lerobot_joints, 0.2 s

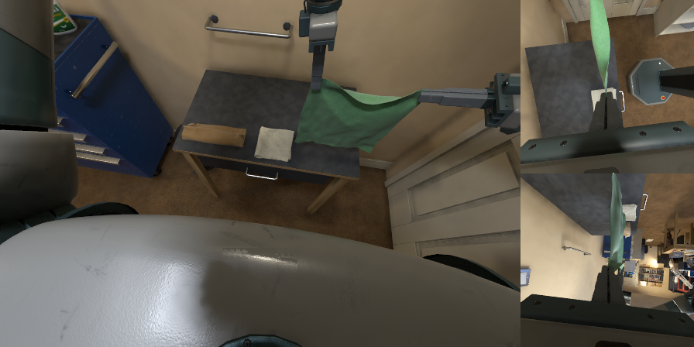R joints 82 83 -95 103 163 -51 91, 551 -346 1113, 28 91 -31, -95 31 5, 2. L joints 124 6 -124 96 132 -54 -22, 556 -73 1111, -4 -17 -98, -100 0 4, 2. Torso joints 770. Base. Camera 115 6 1472, 41 7 -91, 15 -99 0
{"right_j1.pos": 81.8, "right_j2.pos": 82.8, "right_j3.pos": -94.8, "right_j4.pos": 102.6, "right_j5.pos": 162.8, "right_j6.pos": -50.7, "right_j7.pos": 91.3, "right_grip.pos": 1, "left_j1.pos": 123.8, "left_j2.pos": 5.6, "left_j3.pos": -123.6, "left_j4.pos": 95.8, "left_j5.pos": 131.9, "left_j6.pos": -53.6, "left_j7.pos": -22.5, "left_grip.pos": 2, "t1.pos": 770.4, "forward.pos": 0.0, "left.pos": 0.0, "turn_left.pos": 0.0}

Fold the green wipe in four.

{"right_j1.pos": 81.0, "right_j2.pos": 84.6, "right_j3.pos": -95.2, "right_j4.pos": 103.4, "right_j5.pos": 163.2, "right_j6.pos": -52.4, "right_j7.pos": 93.3, "right_grip.pos": 0, "left_j1.pos": 122.0, "left_j2.pos": 5.7, "left_j3.pos": -122.4, "left_j4.pos": 95.9, "left_j5.pos": 133.9, "left_j6.pos": -55.3, "left_j7.pos": -22.6, "left_grip.pos": 0, "t1.pos": 770.4, "forward.pos": 0.0, "left.pos": 0.0, "turn_left.pos": 0.0}
